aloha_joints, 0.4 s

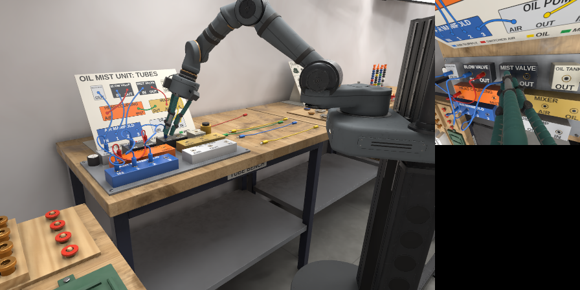R joints -28 41 42 87 16 44 -47, 703 49 889, 32 22 -92, 9 -98 -20, 15. Torso joints 715. Base. Camera 253 963 1184, 26 -91 -33, -96 -28 0
[-0.496, 0.715, 0.732, 1.525, 0.281, 0.772, -0.822, 0.12, 0.715, 0.000, 0.000, 0.000]

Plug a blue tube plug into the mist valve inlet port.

[-0.492, 0.713, 0.730, 1.522, 0.287, 0.781, -0.830, 0.24, 0.715, 0.000, 0.000, 0.000]
